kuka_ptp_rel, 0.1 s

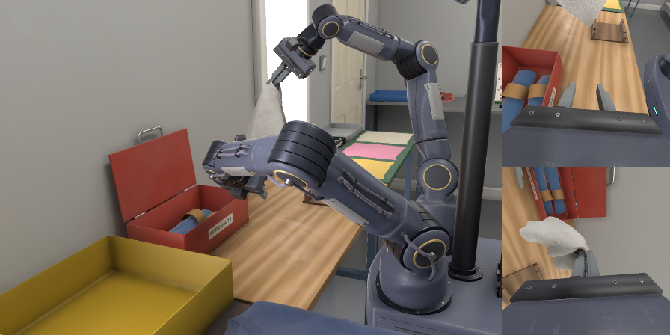R joints -4 15 49 74 -57 79 -45, 502 -90 417, 71 0 -71, 71 0 71, 3. L joints 41 37 58 96 0 54 -79, 479 84 150, 4 -78 -62, -100 -4 -1, 39. Torso joints 423. Camera -61 1112 560, 45 -85 -28, -89 -46 -4

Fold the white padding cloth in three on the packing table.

R: PTP_REL {A1 0.06, A2 -0.03, A3 -0.01, A4 0.12, A5 0.02, A6 -0.10, A7 0.05}
R: GRIP(5.1)
L: PTP_REL {A1 1.87, A2 -0.44, A3 1.38, A4 2.57, A5 1.82, A6 -3.84, A7 -0.35}
